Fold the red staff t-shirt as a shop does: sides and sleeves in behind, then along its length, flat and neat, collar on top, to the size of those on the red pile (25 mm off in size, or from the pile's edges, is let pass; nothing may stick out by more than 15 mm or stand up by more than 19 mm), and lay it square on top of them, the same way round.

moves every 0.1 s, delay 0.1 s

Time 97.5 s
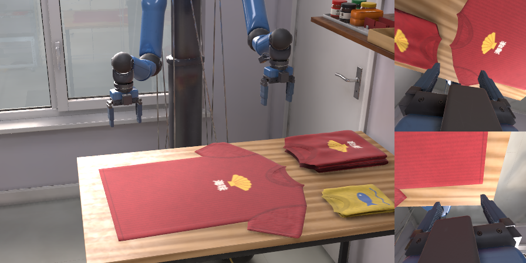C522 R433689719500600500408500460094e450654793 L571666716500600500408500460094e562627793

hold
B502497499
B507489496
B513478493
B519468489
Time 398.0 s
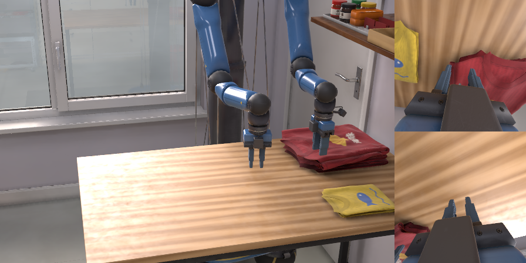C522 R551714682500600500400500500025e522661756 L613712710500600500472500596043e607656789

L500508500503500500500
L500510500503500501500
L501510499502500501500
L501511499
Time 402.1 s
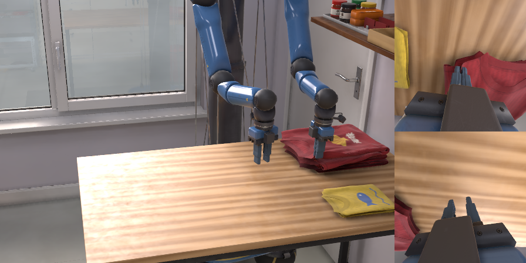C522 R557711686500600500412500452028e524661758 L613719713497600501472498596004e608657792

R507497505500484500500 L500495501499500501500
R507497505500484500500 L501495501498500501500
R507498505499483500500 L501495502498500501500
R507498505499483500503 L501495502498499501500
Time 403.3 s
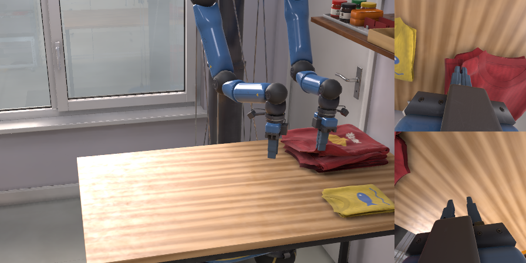C522 R568708693500600498473498404031e527662762 L616712716491599492471505595004e609662799

R509498507499484500500 L504494505497500501500
R509498507499484500500 L504493505
R510498507499484500500 L504493505498499501500
R509499507499484500500 L504494505497499501500
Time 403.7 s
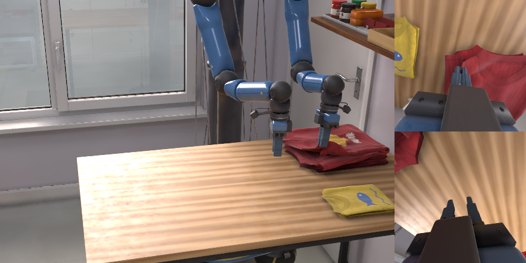C522 R572707696500600497498497400031e528662763 L617709718490599488471509595004e610664803

R508499507499486500500 L504494505498500501500
R507499506499488500500 L504495505498500501500
R506499504500491500500 L503496503
R505500503500493500500 L502497502499500501500
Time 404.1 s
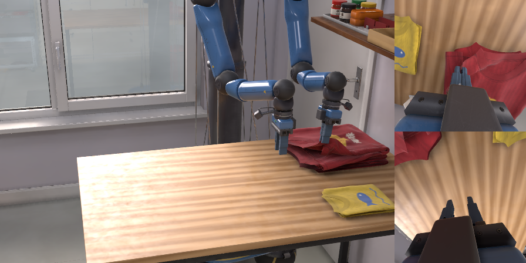C522 R576707698501600495520495402034e529663765 L619707720488598484470511595004e611665806

R503500503500495500500 L502498501
R501500502500497500500 L501499501499500500500
hold
L500499501
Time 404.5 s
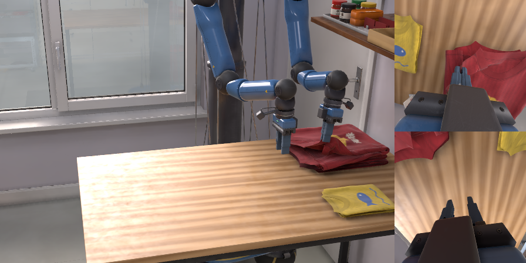C522 R577707700501600495528495404034e530663765 L620706720487598483469512594004e611665807

hold
hold
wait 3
R499499500
hold
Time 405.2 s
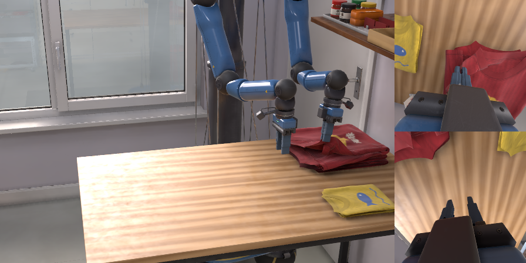C522 R577707700501600495528495404034e530663766 L620706721487598483469512594004e611665807

hold
hold
R501500501
R502500501 L501498501
R503500502 L502497503499500501500
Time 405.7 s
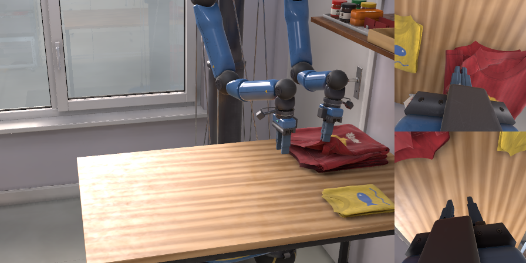C522 R577707700501600495528495404034e530663766 L620706721487598483469512594004e611665807

R505501503499500500500 L503496505498500502500
R507501504 L505495506497500502500
R509501505 L505494507496499502500
R511502505 L505494507496499502500
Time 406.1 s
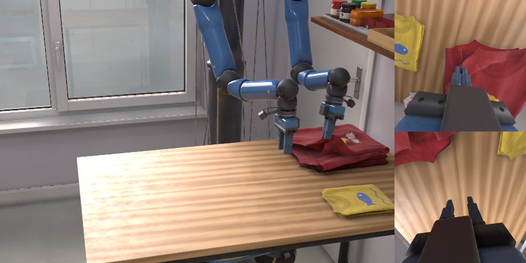C522 R580708701501600495528494404034e530663766 L622704723485597480469515594004e612666809

R512503505 L506493508497500502500
R512503505499500499500 L506493507497500503500
R512503506 L506494507496499503500
R512503507 L506494508496499503500
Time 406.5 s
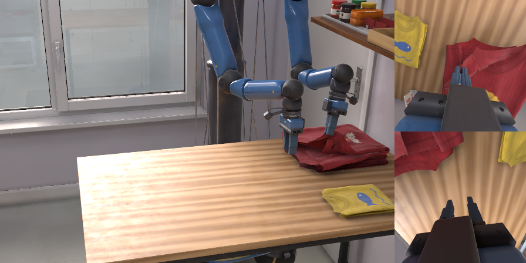C522 R585709703502600494528493404034e532663767 L624701726481595474467518593004e612668813

R513502506 L506494508496500502500
R514503506 L505495507497500502500
R514504507 L506495507497499503500
R514504507499500500500 L506495507496499503500
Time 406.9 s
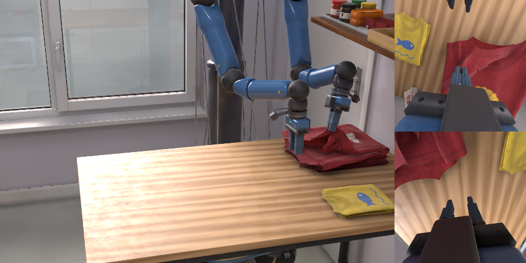C522 R591711706502600494528493404034e535662767 L627699729477592469466522591004e613669818

R514504507 L506496507496499502500
R515503507 L505496507497499502500
R516504508 L505495506497499502500
R516505508 L505496506497499502500
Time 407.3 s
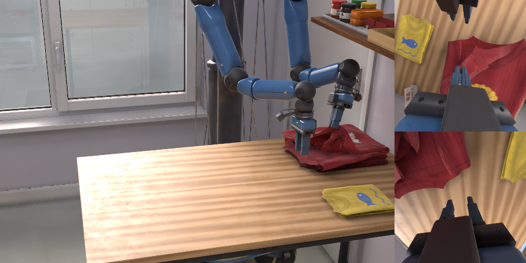C522 R598712709502600493528492404034e538661768 L630697732474590464463525590004e613670821

R516505509 L506496507497499502500
R517505509 L506496507497499502500
R518505508 L505496506497499502500
R517505508 L504496506497499502500
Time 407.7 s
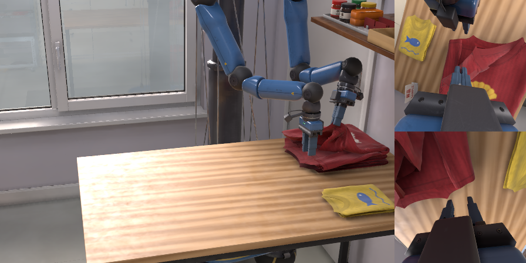C522 R605715713502600493528492404034e542659768 L632695735472587460461528588004e613671824

R516505508 L504497506497499501500
R513504507 L504498505498499501500
R510503506 L503498503498500501500
R507502504 L502499502
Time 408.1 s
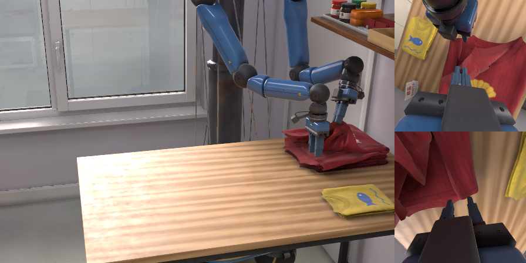C522 R612717716502600493528493404034e546657768 L634694737471585456460530586004e613671827

R504501502
R502500501 L500500501
hold
L500499500
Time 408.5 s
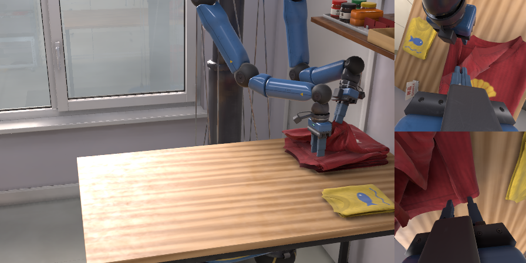C522 R614718716502600493528492404034e548656768 L634694738470585456460531586004e613672828

hold
R500500500500499500497
R500501500500498500500
R501502500500497500500
R502504501500496500500
R503505501500494500500
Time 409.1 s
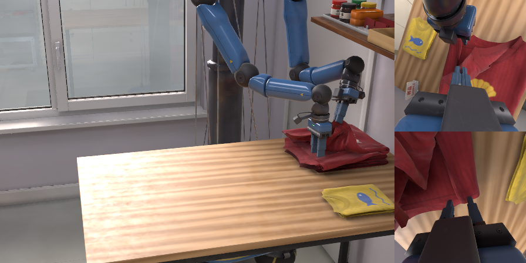C522 R614718716502600493531492405034e548656768 L634694738470585456460531586004e613672828

R504506501499493501500
R504507502499493501500
R503507501499494500500
R502506501500496500500
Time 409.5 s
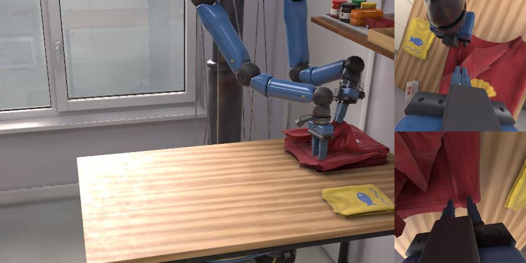C522 R615721717502600492540492409031e549655768 L634694738470585456460531586004e613672828

R502504501500497500500
R501503500
R500503500
hold
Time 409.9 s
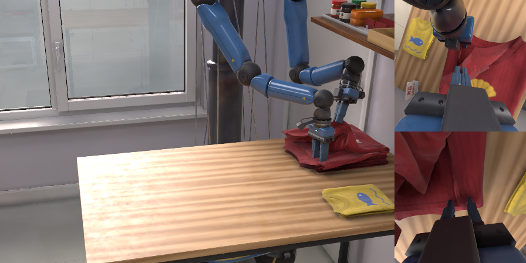C522 R616723717502600492544492411031e550654767 L634694738470585456460531586004e613672827

hold
R500501500500500500494
R501501499
R501501498500500500490
R501501498500500500490
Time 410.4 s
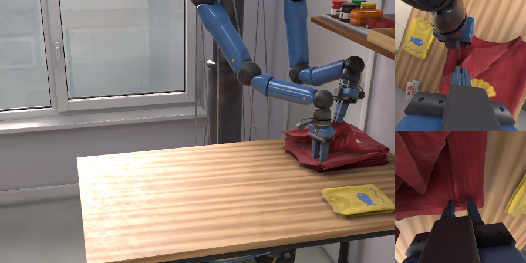C522 R616724717502600492544492411031e550654767 L634694738470585456460531586004e613672828

R501501498500500500497
R501501498 L500500500
R501501498500500500492
R501501498
